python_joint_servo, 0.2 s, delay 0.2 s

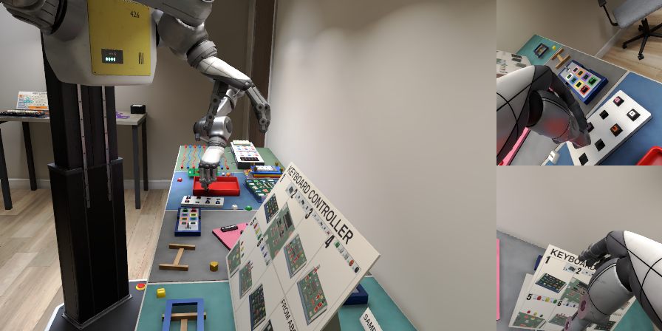R joints 84 58 -83 106 -119 51 -125, 622 -97 355, 5 3 -100, 91 41 6, 104, tips 9 -10 133, 25 112 135, 7 113 135, -11 113 131. L joints 9 61 -72 128 15 -31 15, 326 167 64, 4 -6 -100, -40 92 -7, 0, tips 19 -44 122, 20 -58 124, 7 -48 69, -11 -45 62. Torso joints 905. Base. Camera 1036 -697 480, -51 81 -28, 84 54 6
right.servo_j([1.466, 1.015, -1.442, 1.855, -2.075, 0.889, -2.179])
right.gripper.move(0.104)
right.move_thumb(0.009, -0.010, 0.133)
right.move_index(0.025, 0.112, 0.135)
right.move_middle(0.007, 0.113, 0.135)
right.move_ring(-0.011, 0.113, 0.131)
left.servo_j([0.156, 1.062, -1.251, 2.226, 0.264, -0.544, 0.255])
left.gripper.move(0.000)
left.move_thumb(0.019, -0.044, 0.122)
left.move_index(0.020, -0.058, 0.124)
left.move_middle(0.007, -0.048, 0.069)
left.move_ring(-0.011, -0.045, 0.062)
torso.move(0.905)
base.move(0.000, 0.000, 0.000)

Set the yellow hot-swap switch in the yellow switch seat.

right.servo_j([1.465, 1.017, -1.441, 1.860, -2.077, 0.889, -2.175])
left.servo_j([0.827, 0.978, -1.758, 2.160, 0.923, -0.388, -0.313])
left.move_thumb(0.019, -0.048, 0.120)
left.move_index(0.020, -0.054, 0.122)
